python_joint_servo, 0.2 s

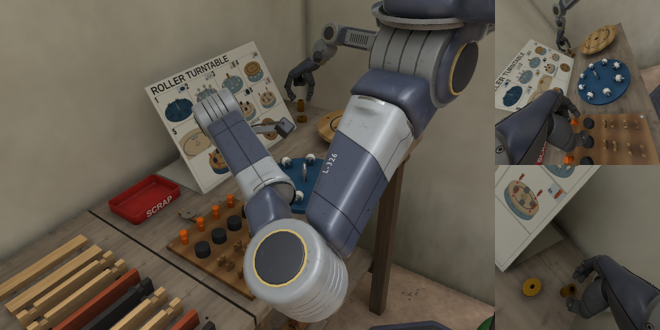R joints 32 54 -34 41 46 -58 -33, 675 -336 853, 0 0 -100, 95 30 0, 38, tips 15 20 124, 24 73 126, 6 73 125, -10 40 66, -21 39 59. L joints 84 58 -91 112 79 -69 -34, 396 218 932, 0 0 -100, -54 84 0, 17, tips 15 -24 124, 15 -70 126, 6 -43 74, -10 -40 66, -21 -39 59. Torso joints 613. Base. Camera -106 714 1413, 61 -59 -53, -74 -67 -9
right.servo_j([0.553, 0.943, -0.600, 0.719, 0.806, -1.006, -0.573])
right.gripper.move(0.038)
right.move_thumb(0.015, 0.020, 0.124)
right.move_index(0.024, 0.073, 0.126)
right.move_middle(0.006, 0.073, 0.125)
right.move_ring(-0.010, 0.040, 0.066)
right.move_little(-0.021, 0.039, 0.059)
left.servo_j([1.461, 1.013, -1.594, 1.955, 1.387, -1.197, -0.591])
left.gripper.move(0.017)
left.move_thumb(0.015, -0.024, 0.124)
left.move_index(0.015, -0.070, 0.126)
left.move_middle(0.006, -0.043, 0.074)
left.move_ring(-0.010, -0.040, 0.066)
left.move_little(-0.021, -0.039, 0.059)
torso.move(0.613)
base.move(0.000, 0.000, 0.000)

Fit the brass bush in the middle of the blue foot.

right.servo_j([0.543, 0.933, -0.594, 0.686, 0.811, -0.971, -0.598])
right.gripper.move(0.036)
right.move_thumb(0.015, 0.022, 0.124)
right.move_index(0.024, 0.071, 0.126)
right.move_middle(0.006, 0.071, 0.125)
right.move_ring(-0.010, 0.040, 0.067)
left.move_thumb(0.015, -0.025, 0.124)
left.move_index(0.015, -0.069, 0.126)
left.move_middle(0.006, -0.043, 0.075)
left.move_ring(-0.010, -0.040, 0.065)
